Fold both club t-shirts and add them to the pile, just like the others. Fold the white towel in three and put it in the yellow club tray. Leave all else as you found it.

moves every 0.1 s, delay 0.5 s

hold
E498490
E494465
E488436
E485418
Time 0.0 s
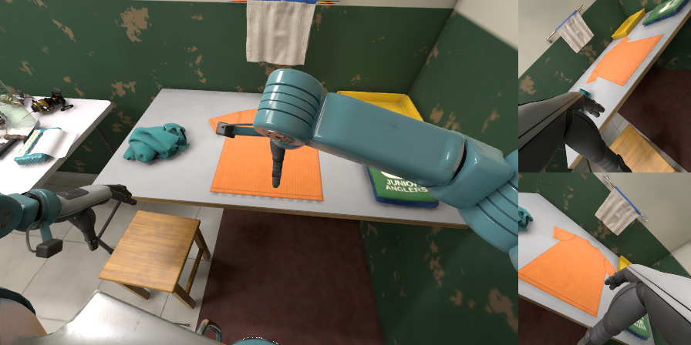C549 R513586333500600500531500595096t515488623i521606624m504606625e573551284 L419614312500600500469500405096t515512623i521394624m504394625e391585224 E519549

E486422
E491447
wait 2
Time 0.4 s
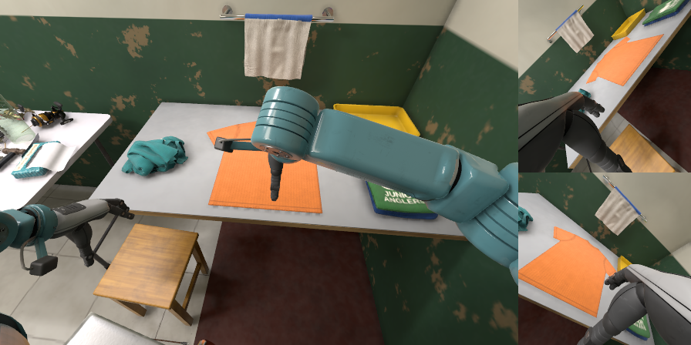C544 R512588332500600500530500595096t515488623i521606624m504606625e573553284 L418615310500600500470500405096t515512623i521394624m504394625e391587221 E518544

hold
hold
hold
hold
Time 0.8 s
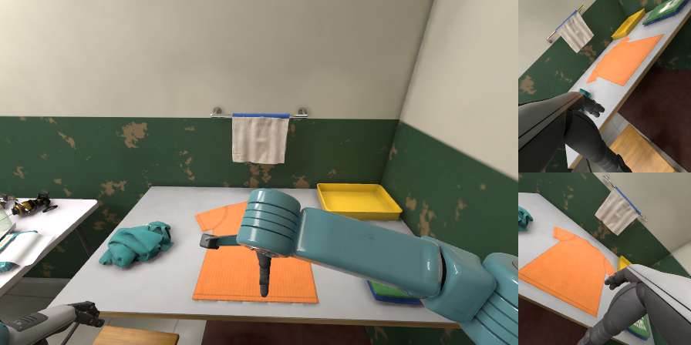C526 R506594330500600500525500597096t515488623i521606624m504606625e570560286 L413622303500600500475500403096t515512623i521394624m504394625e391594213 E515527

E501500
E515506
E542516
E576530
E606541
E624548
E628550
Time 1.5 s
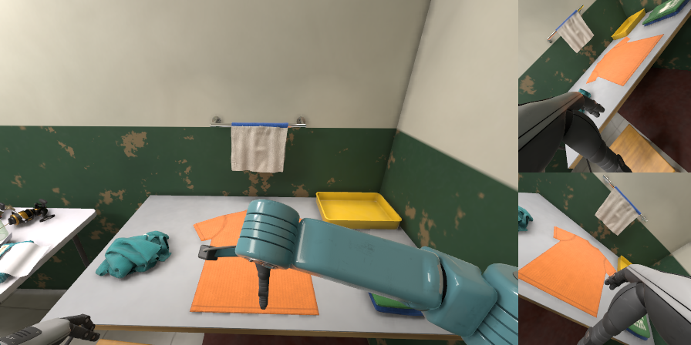C526 R508595330500600500526500597096t515488623i521606624m504606625e570560285 L414622304500600500474500403096t515512623i521394624m504394625e391594214 E515526

E617546
E592536
E557522
hold
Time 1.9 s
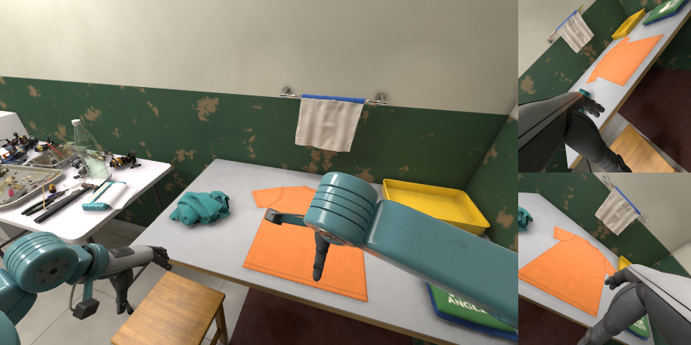C533 R541592323500600500556500583096t515488623i521606624m504606625e585557260 L444619329500600500444500417096t515512623i521394624m504394625e393591251 E534534

hold
hold
hold
hold
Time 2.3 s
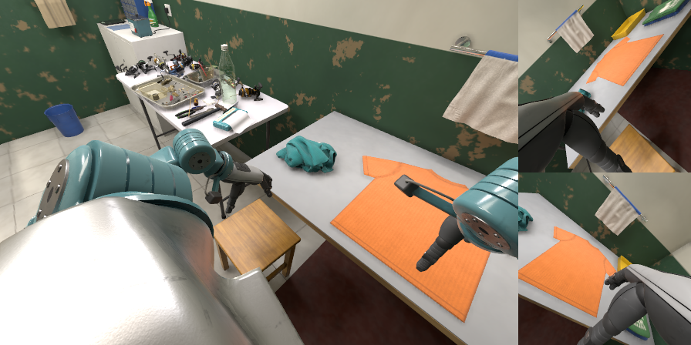C544 R581588295500600500588500547096t515488623i521606624m504606625e590553218 L498615345500600500412500453096t515512623i521394624m504394625e417587301 E562545

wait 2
R499501500500500501500
R496503501501500504500
R492507502503500508500
R488510502505500513500e503508492
R482511502507500518500e504509489
R477511503509500523500e503514486
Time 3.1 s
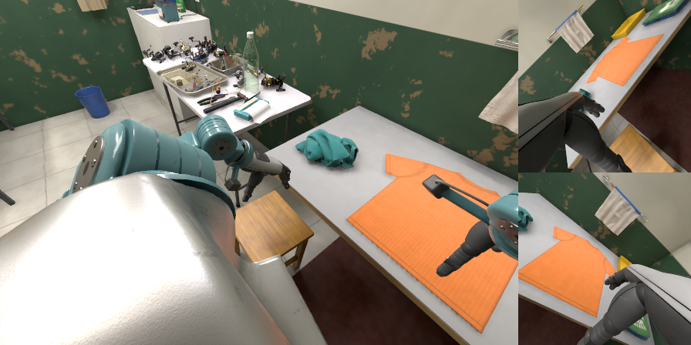C545 R585587290500600500591500541096t515488623i521606624m504606625e590553213 L505615346500600500409500459096t515512623i521394624m504394625e421586306 E566546

R472509504511501528500e502518484
R468505503512503532500e502521481
R466499503513506537500e502523478
R466490502514508542500e500525475
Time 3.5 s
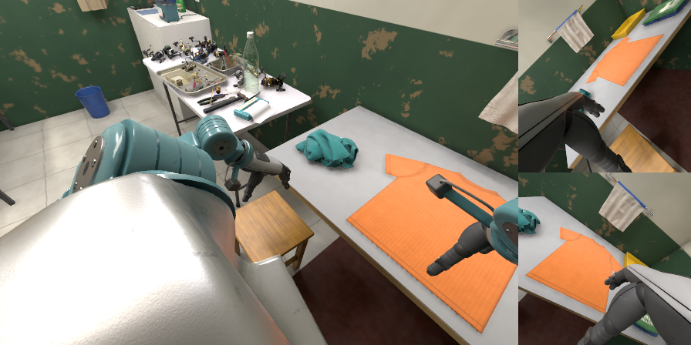C545 R581590291488599504591509542096t515488623i521606624m504606625e590555211 L505615346500600500409500459096t515512623i521394624m504394625e421586306 E566546

R470480501515511546500e498526471
R477469499515514550500e497527468
R488460496515516554500e494529465
R503453493514518558500e491529463
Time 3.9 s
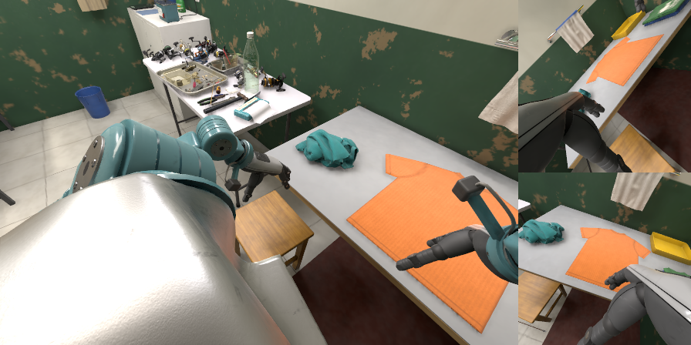C545 R566593293446581521580542543096t515488623i521606624m504606625e591565203 L505615346500600500409500459096t515512623i521394624m504394625e421587306 E566546

R521450488513521561500e488527460
R540452482511523563500e486525458
R558458475510524565500e483523456
R573470467509525566500e480520455
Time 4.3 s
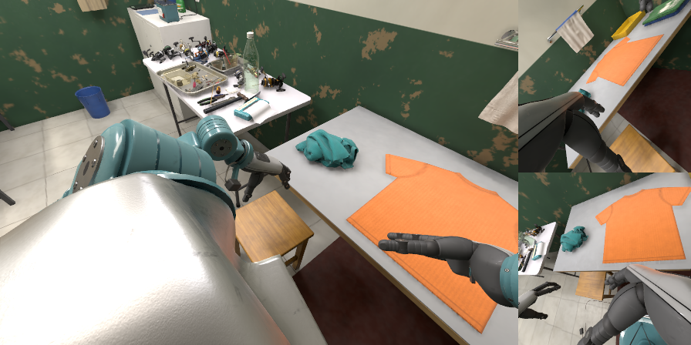C545 R554583295416532543551574545096t515488623i521606624m504606625e591573193 L505615346500600500409500459096t515512623i521394624m504394625e421586306 E566546

R584487458508525567500e478517455
R589506450508526568500e476514455
R587525442507527567500
R579543435506527566500
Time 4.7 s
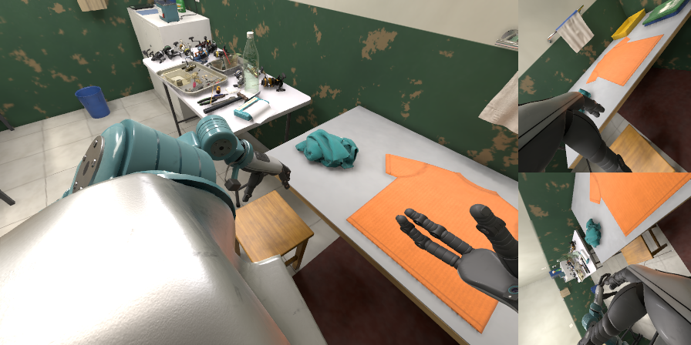C545 R562559291441453566492584553096t515488623i521606624m504606625e586584177 L505615346500600500409500459096t515512623i521394624m504394625e421586306 E566546

R567558430505527564500e474500458
R550569427504528562500
R531576426502528559500
R512577426501528556500e479487465
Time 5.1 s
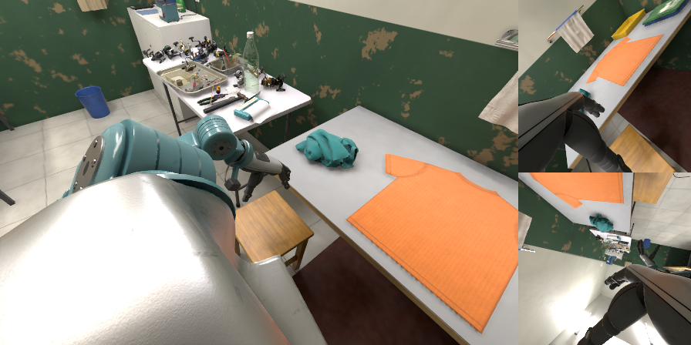C545 R600552274532430564448544574096t515488623i521606624m504606625e578590157 L505615346500600500409500459096t515512623i521394624m504394625e421586306 E566546

R496570427501528554500e480485468
R484552434505528550500e484482471
R480525448512528542500e488480475
R482505463516526534500e492481480
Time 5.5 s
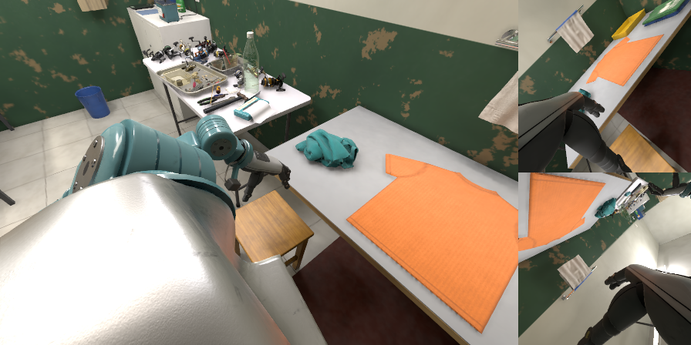C545 R631577243594492534466493594096t515488623i521606624m504606625e568590139 L505615346500600500409500459096t515512623i521394624m504394625e421586306 E566546

R483496473516524528500e494483484
R483493479514522524500e496484487
R484492483512520520500e496484488
R485492486511518517500e497486491
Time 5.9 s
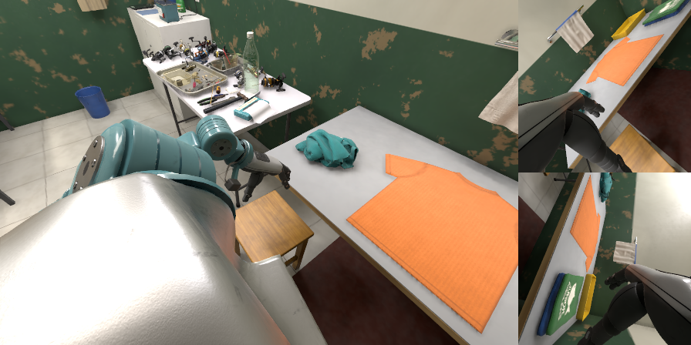C545 R631608212577564499517482597096t515488623i521606624m504606625e559583124 L505615346500600500409500459096t515512623i521394624m504394625e421586306 E566546

R486493489509515515500e498487492
R487494492507513513500e499488493
R489494494505511511500e500490495
R491495496504509508500e500492496
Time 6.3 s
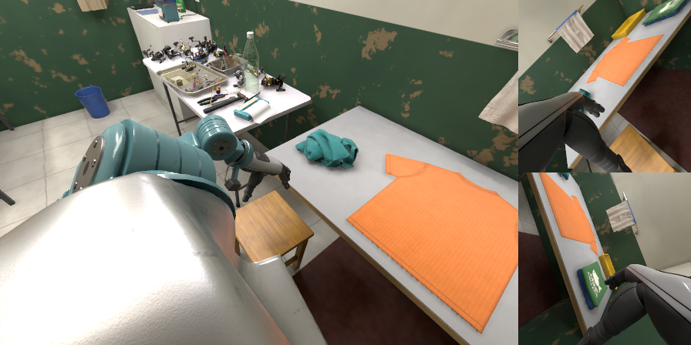C545 R622610198541591495558478578096t515488623i521606624m504606625e556575116 L505615346500600500409500459096t515512623i521394624m504394625e421586306 E566546

R493497497503506506500
R496498498502504504500
R498499499
hold
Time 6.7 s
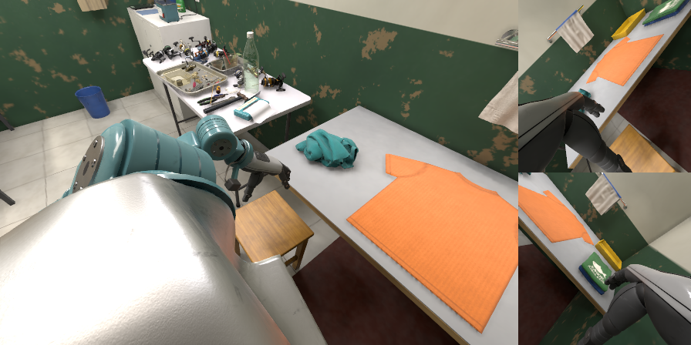C545 R615607194518598502579484559096t515488623i521606624m504606625e555570113 L505615346500600500409500459096t515512623i521394624m504394625e421586306 E566546

hold
hold
E493500
E473501
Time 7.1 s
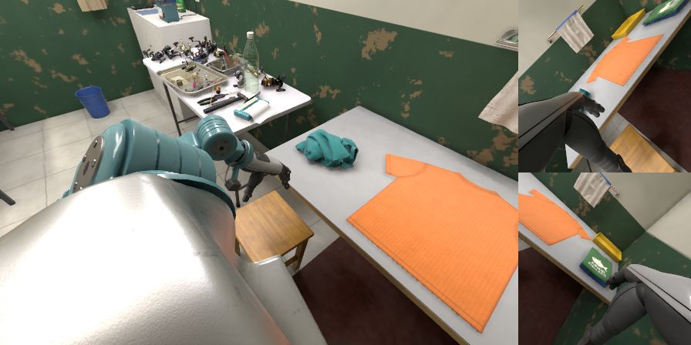C545 R611605192509599505586490550096t515488623i521606624m504606625e555567111 L505615346500600500409500459096t515512623i521394624m504394625e421586306 E566546

E442503
E410504
E382505
E364506
E358506
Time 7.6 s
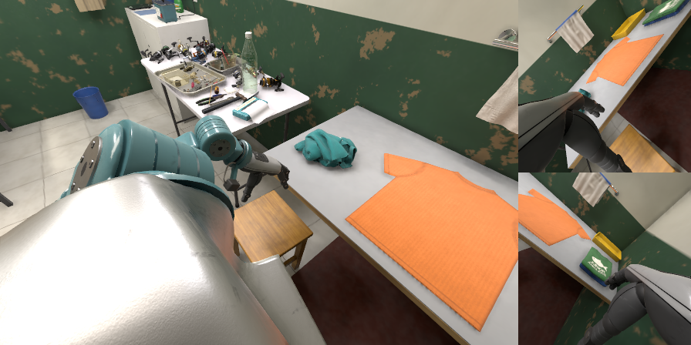C545 R612605194509599505585490551096t515488623i521606624m504606625e557567112 L503615346500600500410500457096t515512623i521394624m504394625e420586305 E565546

E364506
E381505
E409504
E443503
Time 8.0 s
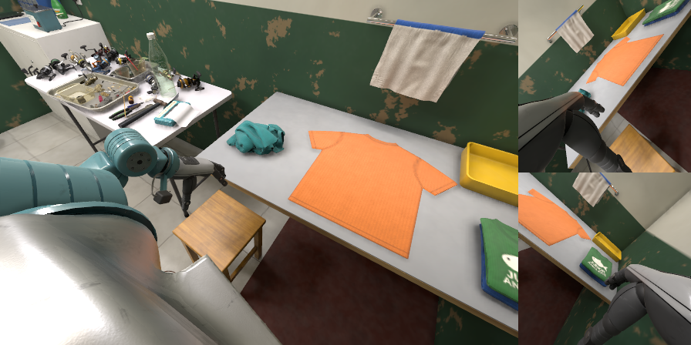C546 R616605250505599509551490585096t515488623i521606624m504606625e605567152 L449614334500600500440500420096t515512623i521394624m504394625e394586259 E537547

hold
hold
hold
hold
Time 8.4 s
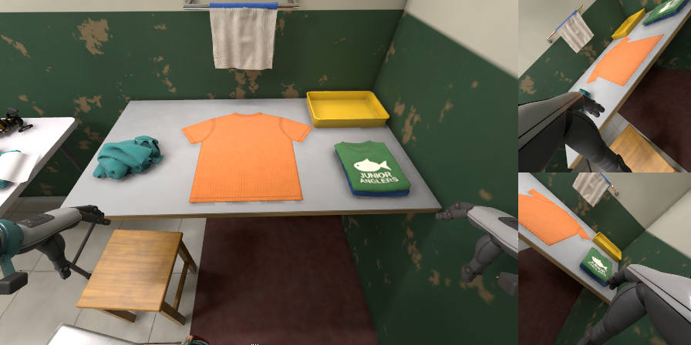C548 R592604304500599510504490599096t515488623i521606624m504606625e630567213 L406614296500600500486500401096t515512623i521394624m504394625e394586204 E508548

hold
hold
R498500499500499500500 L501500502
R494501498500498500500 L502500504t500499500
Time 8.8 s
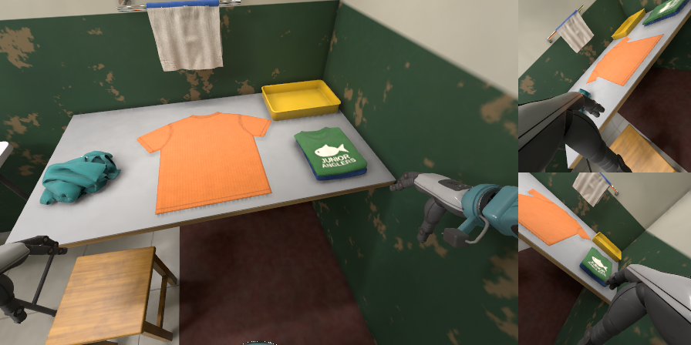C548 R581604316499599510490490599096t515488623i521606624m504606625e631566231 L397614282500600500500500400096t515512623i521394624m504394625e399585189 E500549

R488502498499496500500t500504501i500497501m500498500 L504501509t500495501i500503501m500502500
R482503497499494499500t500502501i500498501 L507502513500499500500t500499501i500502501
R475504495500492499500t500503501m500499500 L509502517t500499501m500503500
R470505493500491500500t500502501i500497501m500497500 L511501521500499500500t500499501i500502501
R467506493499490500500t500505501i500499500m500499500 L512502523500498500500t500495501i500501500m500501500
R466506493499489499500t500510502i500496501m500497500 L513502525t500490502i500504501m500502500
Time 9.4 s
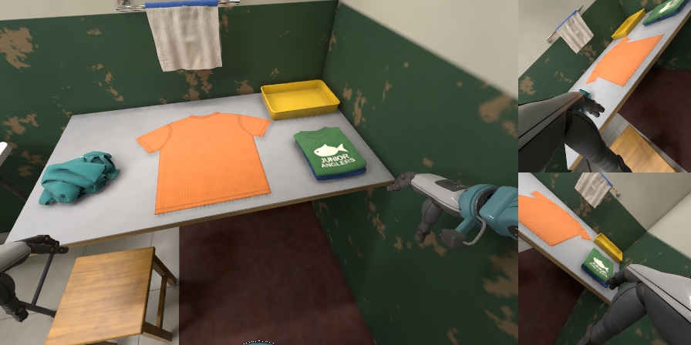C548 R579605315499599510487490599096t515488623i521606624m504606625e631567232 L398614283500600500500500400096t515511623i521394624m504394625e398586190 E500549

R465506492499488499500t500501500i500498500m500496500 L513502525500499500500t500497500i500502500m500504500
R465506492499488500500t500504501m500497500 L513502525501499500500t500496501i500503501m500502500
R465506493499489500500t500498499i500506498 L513502524501499500500t500503499i500500499m500502500
R464506493499489500500t500501499i500504498m500495500 L513502525500499500500t500500499i500503499m500505500
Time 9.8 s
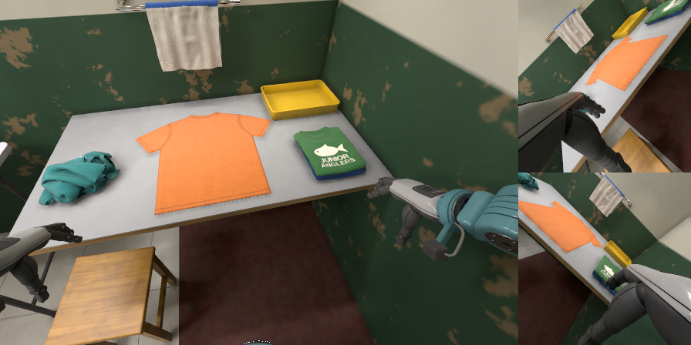C548 R567607313498600509476491597096t515492624i521602626m504604625e629571236 L402615291500600500502500400096t515509624i521398625m504397625e395588198 E500549

R464506492499489500500i500504498 L513503525500499500500
R465506492499489500500t500503499i500500498m500495500 L513502525501499500500t500500499i500504500m500505500
R465506492499488500500t500502500i500503499m500499500 L513502524501498499500t500498499m500503500
R465506492500488500500t500510501i500499500m500497500 L513502525t500495501i500505501
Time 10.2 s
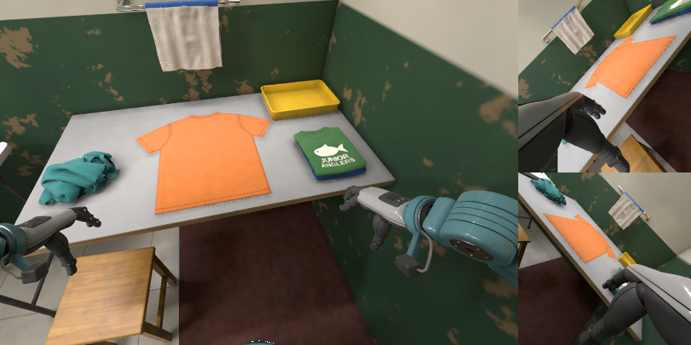C548 R552609310498600507459493591086t515497625i521595627m504600625e622581243 L408616302500600500504500400088t515503625i521401626m504399625e391592210 E500549

R465506492500489499500t499502500i500501499m500497500 L513502525500499500500t500486502i500510501m500505500
R465506492499489499500t500503500i500495499m500495500 L513502525500499500500t500496500i500504500m500504500
R465506492499489500500i500501500m500499500 L513502525t500497500i500500499m500501500
R465506492499488500500t500510500i500498501m500496500 L513503524501499500500t500492499i500503500m500503500
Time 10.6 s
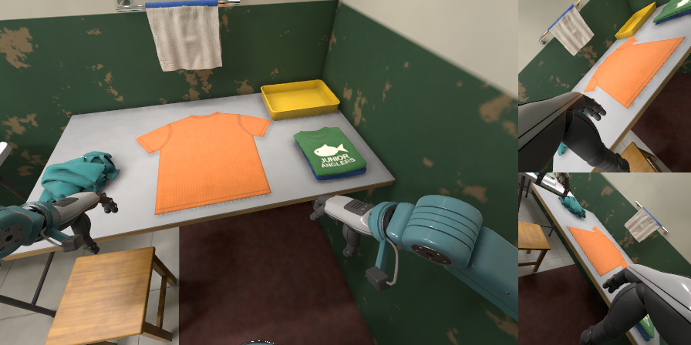C548 R537612306498600506445494583082t516499624i521596627m504595625e613590250 L413617313500600500506500400084t515503624i521405625m504405625e391594223 E500549

R465506493499488500500t500502500i500497500 L513502524501498500500t500501499i500501500
R465505493499489500500t500502500i500492499m500495500 L513502524t500501500i500503500m500502500
R465505492499489500500i500494499 L513502525500499500500t500493500i500508500m500506500
R465506492499489500500t500504500i500504500m500499500 L513503525500499500500t500498500i500502500m500504500
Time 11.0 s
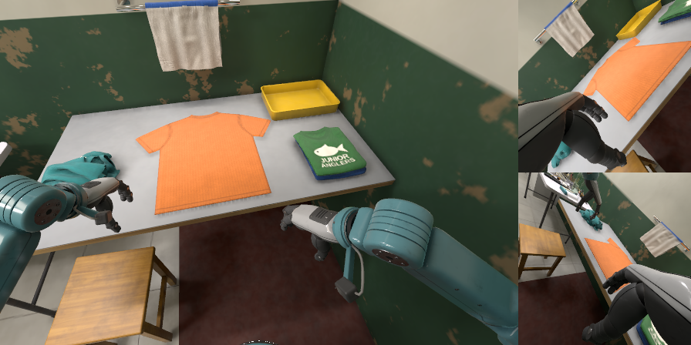C548 R522615303499600505431496572075t515503625i521594626m504592625e602596256 L419618324500600500508500400069t516494625i521412626m504409625e394597236 E500549

R465506492500489500500t500514499i500499501m500496500 L513502525500498500500t500494500i500501500m500502500
R465506492500489500500t500503500i501498500m500496500 L513502525t500502499i500500499m500502500
R465506492499489500500i500492499 L513502524501499500500t500499500i500502500m500501500
R464506493499488500500t500497500i500494499m500496500 L513503524501499500500t500494499i500506499m500504499
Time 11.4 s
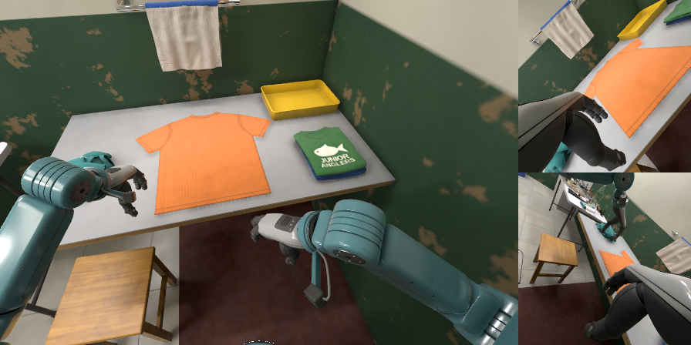C548 R507617299498600503420497560066t515507625i521590626m504588625e591600262 L424619334500600500510500400066t515494625i521414626m504411625e400599247 E500549

R464505493499488500500t500502500i500503500m500499500 L513502525t500498500i500502500m500503500
R465506492499489499500t500511499i500501500m500497499 L513502525500499500500t500494500i500504500
R467506492499490500500t500502500i500496500m500498500 L513502523500498500500t499500500i500500501
R468505493500490500500t499500500m500497500 L512502522t500498500i500502500
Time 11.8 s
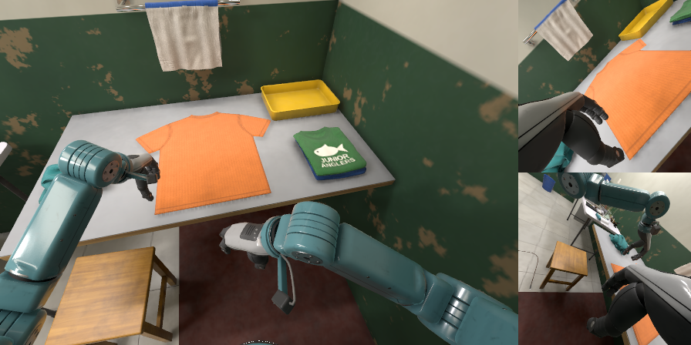C548 R491620296499600502411498546056t515515624i521588626m504584625e579602267 L430620345500600499512499401058t516489625i521417625m504415625e406599258 E500549

R473504494500491500500t500497500i500496499 L509502519501499500500t500494499i500505499m500503499
R479503495500493500500i500495500m500498500 L507501515t500501500i500501500m499500500
R486502497500496500500t500504500i500498500 L506501509t500497500i500502500m500502500
R492501498500497500500t501509499i500495500m500498500 L504500506t500503500i500498500m500502500
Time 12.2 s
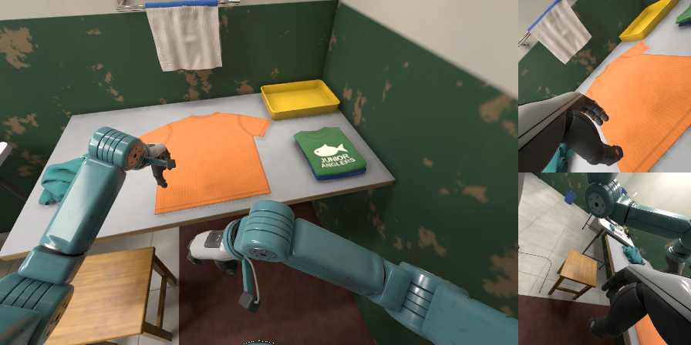C548 R476623292500600500405500530051t515518624i521587626m504581625e566601272 L435621356500600499514499401050t516485624i521421625m504418625e413598267 E500549

R496501499t500501500i500499500m499500500 Li500499500m500503500
Rt500497500 L500500501
hold
hold
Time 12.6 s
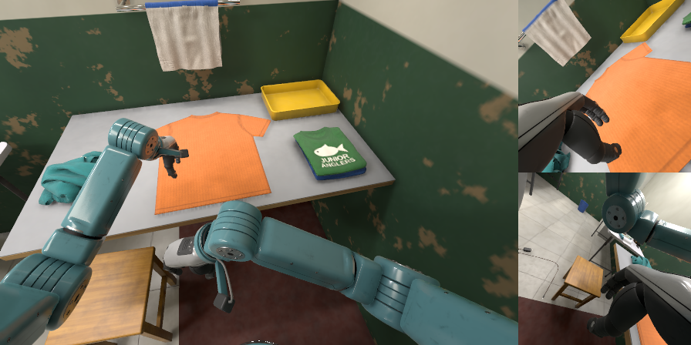C548 R466624290501600500402501518048t515516624i521580625m504578625e556600274 L439622363500600500515500401045t515482624i521424625m504420625e418596273 E500549

Rm501500500
B506501503
B517503507
B529506512
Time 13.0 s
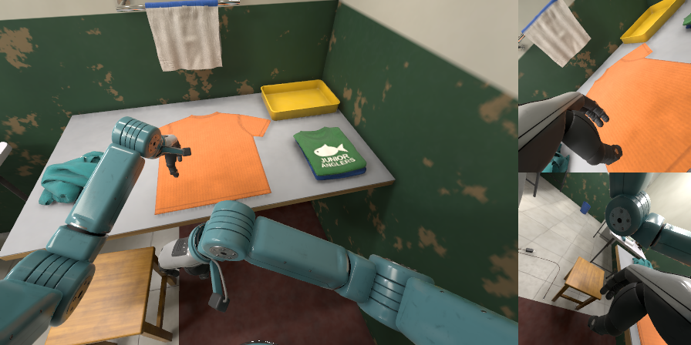C548 R464624289501600500401501516045t515518624i521578625m504578625e554599275 L440622364500600500515500401047t515484624i521423625m504422625e419595275 E500549

B539508516
B548510520
B555512523
B559513524
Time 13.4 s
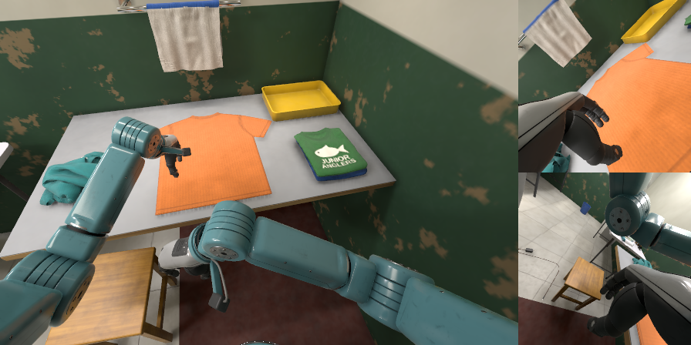C548 R464624290501600500401500516047t515516624i521578625m504578625e555599274 L440621365500600500515500401047t515484624i521423625m504423625e419595275 E500549

B561513525
B560513526
B558512525
B554511522
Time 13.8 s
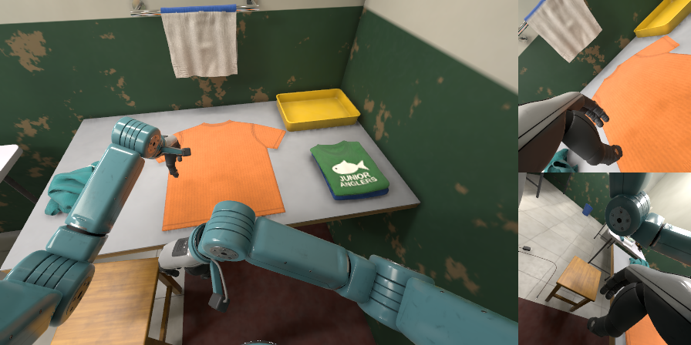C548 R464624290501600500401501516047t515516624i521578625m504578625e555599271 L440621364500600500515500401047t515484624i521423625m504423625e420595273 E500549

B547510519
B538508516
B528506512
B517503508
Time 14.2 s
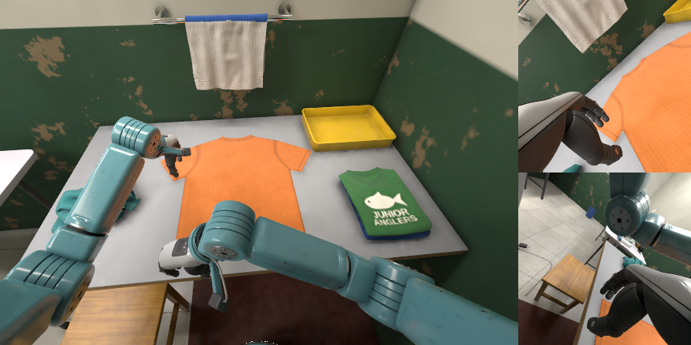C548 R464624289501600500401501516047t515516624i521578625m504578625e556599271 L440622364500600500515500401047t515484624i521423625m504423625e420595272 E500549

hold
hold
hold
R500500500
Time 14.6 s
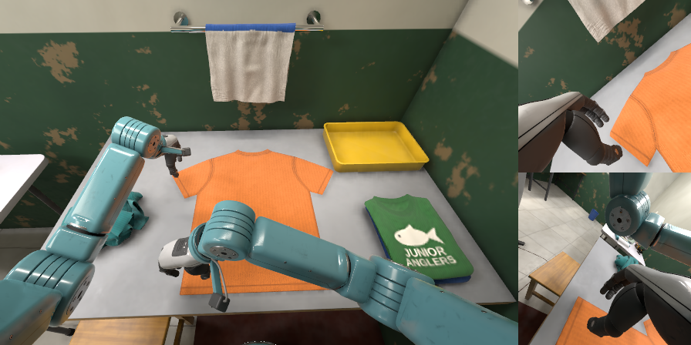C548 R464625289501600500401501516047t515516624i521578625m504578625e555599272 L440622364500600500515500401047t515484624i521423625m504423625e420595273 E500549

hold
hold
hold
E500502
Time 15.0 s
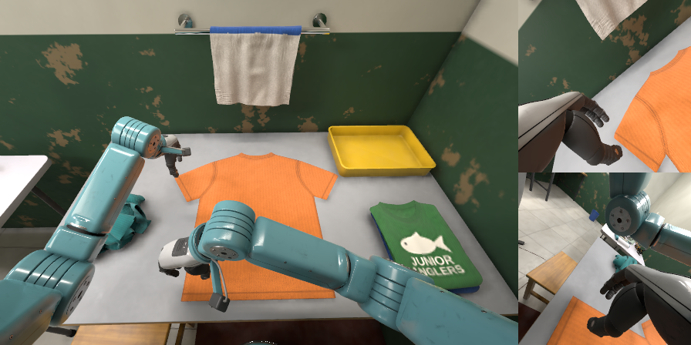C548 R464624290501600500401501516047t515516624i521578625m504578625e554599275 L440622364500600500515500401047t515484624i521423625m504423625e419595275 E500549

E500513
E500527
E500532
hold
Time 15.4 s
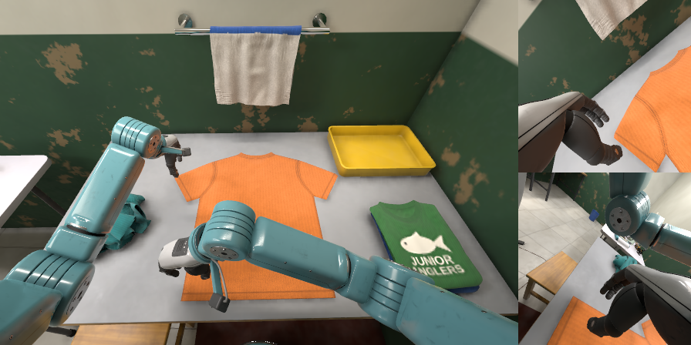C548 R464624289501600500401501516047t515516624i521578625m504578625e554599275 L440622364500600500515500401047t515484624i521423625m504423625e419595275 E500549

hold
hold
hold
hold
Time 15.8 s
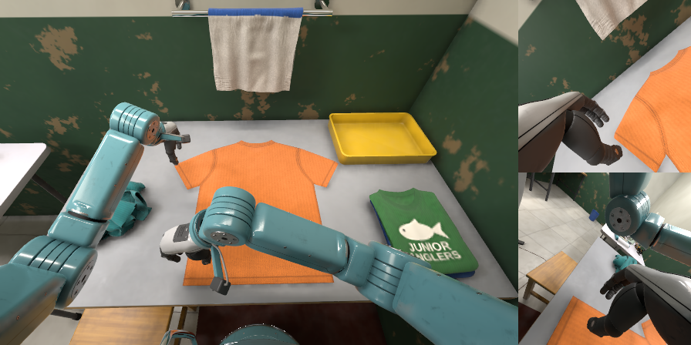C552 R464623290501600500401501516047t515516624i521578625m504578625e554598276 L440620365500600500515500401047t515484624i521423625m504423625e419594276 E500553

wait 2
R499504499500499500500 L499504501500498500500
R499508499 L499509502500495500500
R499512498500498500500i500499500m500499500 L499515503500493500500
R499515498500497500500t500501500 L498518504500492500500
R498516498t500504500i500497500 L497519504500491500500
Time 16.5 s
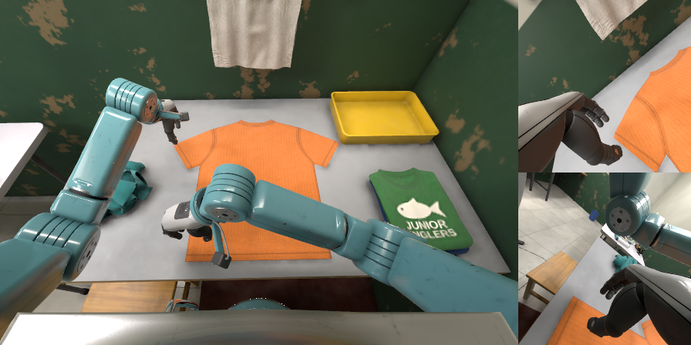C555 R464622291501600500401501516047t515516624i521578625m504578625e554597276 L440619366500600500515500401047t515484624i521423625m504423625e419593277 E500556

R498516498500498500500t500501500i500499500m500499500 L497519504500490500500
R498517497500497501500t500503500i500498500 L498519505500490500500
R498517497500497501500t500499500m500498500 L498518505500491500500
R498517498500497500500 L498518504501491501500
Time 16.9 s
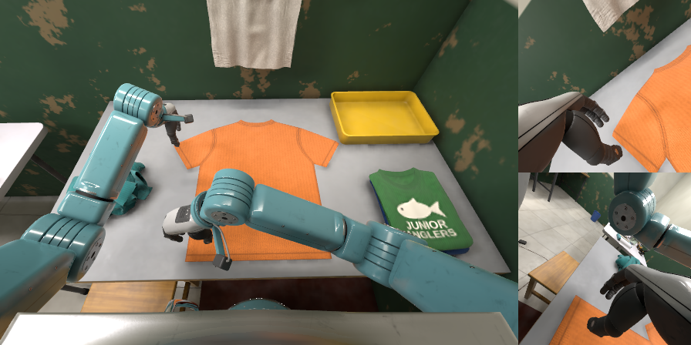C555 R464626291501600500401501514046t515516624i521578625m504578625e555597276 L439624367500600500523500403047t515484624i521423625m504423625e421593276 E500556

R498515498500497500500t500499500m500501500 L497518504501491501500e504498503
R498513498m499500500 L498516504500493500500e501496505
R499510499500499500500t500501500 L498511503500494500500e500496505
R500505499m500499500 L500506501
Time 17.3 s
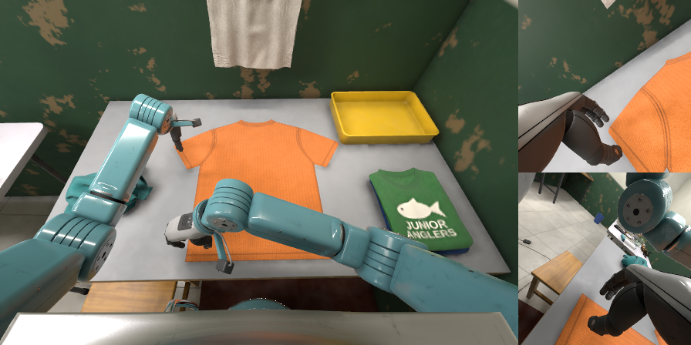C555 R463633289500600500400500510042t515519624i521576625m504577625e555599274 L438632369500600499536499407047t515484624i521423625m504423625e425594277 E500556

hold
hold
hold
R500501500 L499501500
